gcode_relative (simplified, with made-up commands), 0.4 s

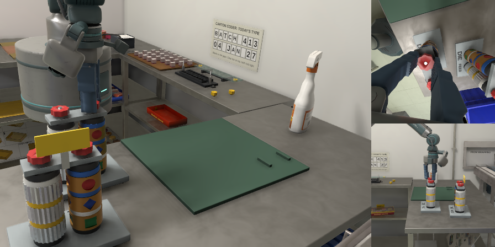R 538 -366 194, 0 0 -100, 60 -80 0, 32. Camera 1083 -843 477, -48 78 -41, 83 55 7

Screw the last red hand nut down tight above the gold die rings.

G91 G1 X-12.8 Y-1.5 Z-0.2 A-0.1 B0.0 C-46.9 S22.6
